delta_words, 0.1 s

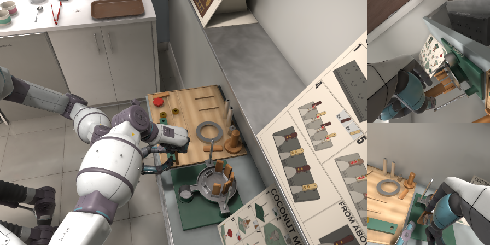R -14 835 589, 6 99 13, 100 -7 3, 0, tips 21 44 153, 24 69 155, 9 55 80. L -48 877 589, 98 0 21, -21 0 98, 32, tips 22 -32 153, 30 -84 154, 5 -85 154. Base. Camera 1027, 1 76 65, 100 -2 0

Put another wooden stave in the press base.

R right 18 down 3 near 9 tipaway 1 cw 13 open 1t501510498i502488496m500500500 L left 14 down 2 away 1 tipnear 1 tipleft 3 open 1t500501500i500499500m500500500 B500500500
